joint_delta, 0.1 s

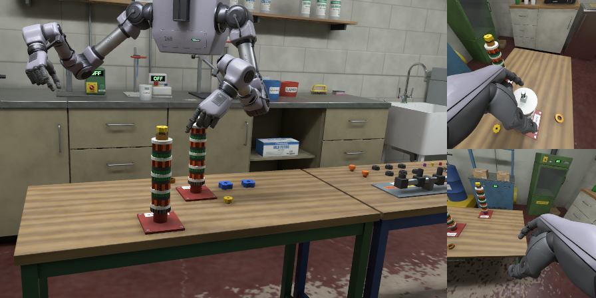R joints 13 45 115 73 -82 16, 483 -317 323, -18 42 -89, 95 31 -5, 40, tips 15 9 124, 24 84 126, 5 43 74, -11 40 66, -27 38 59. L joints 7 19 119 46 -94 19, 454 231 237, -25 -43 -87, -96 21 18, 57, tips 15 2 124, 25 -97 126, 5 -44 74, -11 -40 66, -27 -37 60. Torso joints 622. Base. Camera 1703 708 493, -93 -29 -24, -31 95 6

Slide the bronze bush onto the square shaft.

R500499500499499500499t500500500i499500500m500500499r500500500l500500500 L509535503533503518491t500495500i499509500m500500500r500500500l500500500 B500500500
